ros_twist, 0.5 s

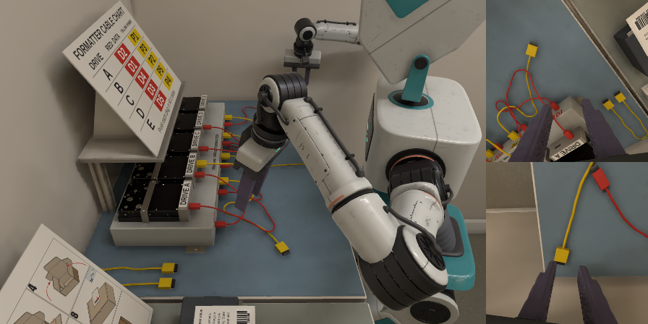R 397 -476 82, 4 -25 -97, 99 11 1, 32. L 377 321 211, 25 -7 -97, 26 97 -1, 44. Base. Camera 217 867 722, 24 -77 -60, -96 -29 -1

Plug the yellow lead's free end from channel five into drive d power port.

right_twist: {linear: {x: -0.015, y: -0.015, z: 0.002}, angular: {x: 0.01, y: 0.01, z: -0.13}}
right_gripper: {position: 0.032}
left_twist: {linear: {x: 0.000, y: 0.000, z: 0.000}, angular: {x: 0.00, y: 0.00, z: 0.00}}
left_gripper: {position: 0.044}
cmd_vel: {linear: {x: 0.000, y: 0.000}, angular: {z: 0.000}}
